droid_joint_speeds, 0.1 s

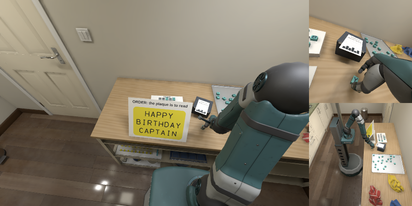R joints 18 22 144 -22 24, 449 -96 43, 10 23 -97, 80 -60 -6, 20, tips 15 23 124, 15 72 126, 7 44 74. Torso joints 620. Base. Camera 16 182 747, 63 7 -77, 12 -99 0

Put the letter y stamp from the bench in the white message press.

[-0.02, 0.13, 0.01, -0.21, -0.21, 0.79, 0.000, 0.000, 0.000, 0.000, 0.000, 0.000, 0.000, 0.000, 0.000, 0.000, 0.000, 0.000, 0.00]
